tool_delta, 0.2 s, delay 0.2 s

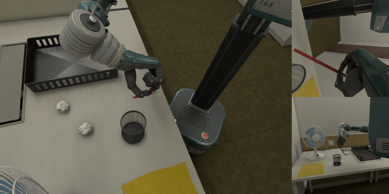R 44 399 260, 40 72 -56, 79 3 61, 0, tips 18 37 106, 19 54 108, 6 44 68, -10 41 60, -21 41 54. Camera 614, 6 84 54, 100 -7 0

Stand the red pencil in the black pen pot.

R438450528505479510500t500503499i501496498m500501498r500501499l500499500
